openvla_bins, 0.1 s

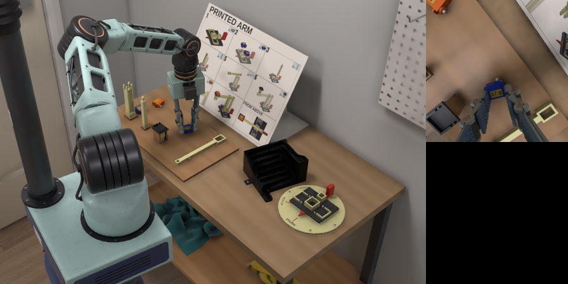R -75 -51 1874, 0 76 65, 95 -20 23, 27. Base. Camera 1211, 0 -77 -64

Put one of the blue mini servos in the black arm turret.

129 120 119 128 121 125 0 128 128 128
